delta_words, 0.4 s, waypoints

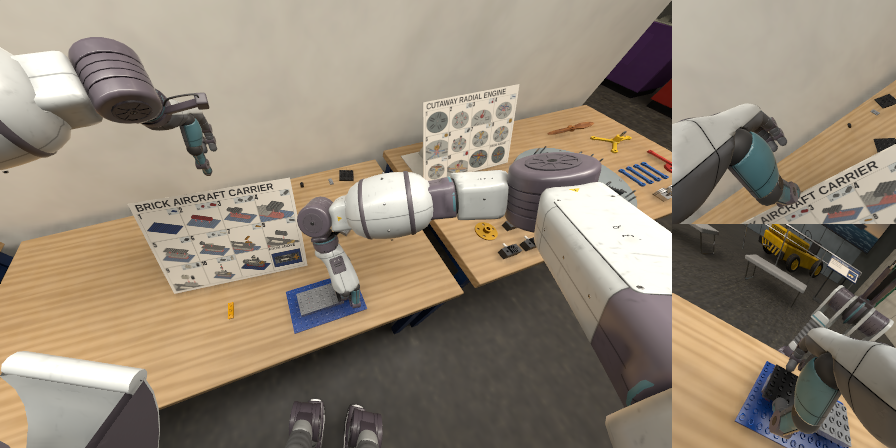R 31 677 252, 8 100 3, 33 0 -95, 33, tips 24 22 139, 24 94 140, 8 55 79. L -322 385 482, 0 100 0, 24 0 -97, 69, tips 21 -13 153, 30 -103 155, 6 -102 154. Base. Camera 735, 0 81 58, 100 0 0

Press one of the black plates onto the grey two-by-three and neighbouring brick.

R down 5 close 15t500507499i501493499m500500500 L right 0 close 1t500500500m500500500 B500500500
